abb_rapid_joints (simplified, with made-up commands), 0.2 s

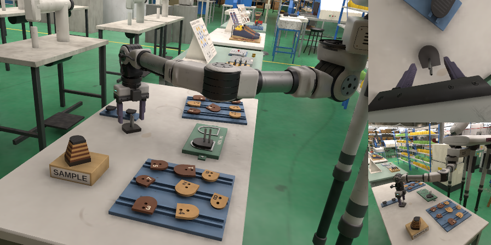R joints -44 90 90 72 90 90 8, 857 81 47, 0 -1 -100, -60 -80 1, 70. Torso joints 611. Base. Camera 345 1025 494, 29 -87 -39, -93 -35 8
MoveAbsJ [-43.9,89.8,89.9,72.4,89.7,89.9,8.2], v10, fine, tool0;
g_MoveTo 69.7;
Set_torso [611.5];
Set_base [0.0,0.0,0.0];

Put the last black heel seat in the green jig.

MoveAbsJ [-43.9,88.1,91.1,72.4,90.9,88.1,8.3], v150, fine, tool0;
Set_base [-0.1,0.1,0.0];
